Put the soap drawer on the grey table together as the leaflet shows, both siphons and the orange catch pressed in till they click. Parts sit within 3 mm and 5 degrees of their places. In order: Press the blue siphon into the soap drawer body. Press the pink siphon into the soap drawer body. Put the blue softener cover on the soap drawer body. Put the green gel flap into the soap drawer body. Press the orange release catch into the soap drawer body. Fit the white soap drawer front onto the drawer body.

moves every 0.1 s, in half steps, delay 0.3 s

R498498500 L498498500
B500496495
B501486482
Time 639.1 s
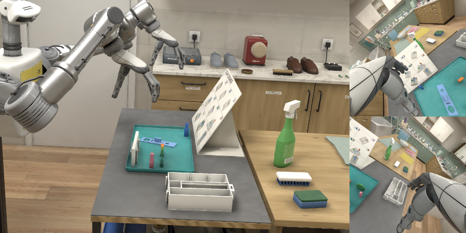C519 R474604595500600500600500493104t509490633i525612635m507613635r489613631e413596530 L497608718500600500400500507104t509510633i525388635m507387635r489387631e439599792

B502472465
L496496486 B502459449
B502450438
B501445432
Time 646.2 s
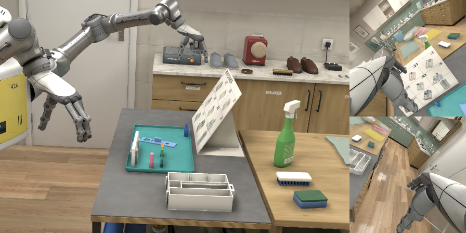C519 R439605518499600500592501462104t509490633i525612635m507613635r489613631e356594476 L524602726505600500400505505060t510501634i517396636m506453581r489457571e417581758

R583564541499484498500 L496550499498540500500t502490500i500511500
R579570540500484498500 L494552499500540500500t502491500i500511500
R575574537501486496500 L496552499500540500500t502491500i500511500
R576576535501486496500 L496554499500540500500t501492500i499511500
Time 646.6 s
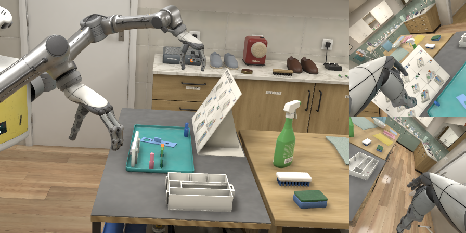C519 R457615526499600499596500473104t509490633i525612635m507613635r489613631e371599480 L524612726505600499405505532042t512489634i517409635m506453581r489457571e415581759

R572582534501486496500 L498556500498540500500t501493500i499505500
R568584533501486496500 L498556500500540500500t501493500i500505500
R565586530501486496500 L496556499500540500500t500495499i501509498m500500499r500500499
R561584527500488498500 L496554499500542500500t500501500i500501500m500499500r500499500
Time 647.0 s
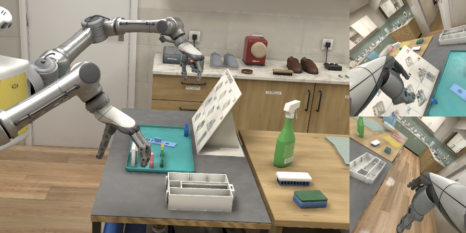C519 R474630534500600500599500484104t509490633i525612635m507613635r489613631e383607486 L524624726505600497419505558024t514478634i516422636m506453580r489457571e416582758

R552572525500490498500e538550532 L496556499500542500500t500499500i499500500
R540560520499492498500 L496556499500540500500t501491499i501507499m500500499r500500499
R526540512 L496556499500540500500t500501500i499500500m501500500r500501500
R513522505501498496500 L496556499500540500500t500501500i500499500m500500501e553516476
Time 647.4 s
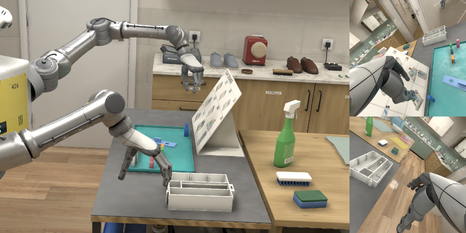C519 R487648541500600500600500493104t509490633i525612635m507613635r489613631e392617492 L524636726504600496439506579018t515474634i517427635m506453580r489456571e421584757

L496556499500540500500m500500501r500500501
R499502498 L499556498500540500500
L498560500502540500500
L498556500502536500500
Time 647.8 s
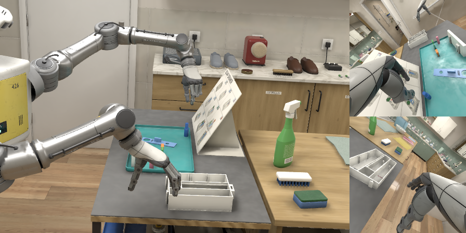C519 R493655544501600500600499496104t509490633i525612635m507613635r489613631e397623496 L524648726503600495464506593017t515473634i516427635m507453580r489457571e429587754

L498548500502530500500
L497538497500522500500
L497522497500512500500
L496510499
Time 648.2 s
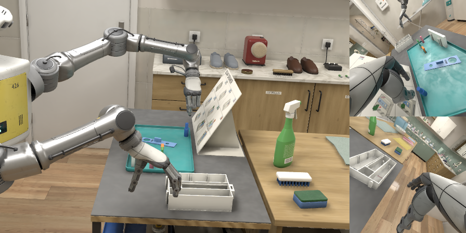C519 R493656543502600500600498496104t509490633i525612635m507613635r489613631e396623496 L524660726501600495490506599017t515473634i517426635m507453580r489457572e439593749

L496502501502502500500
hold
hold
L499498498
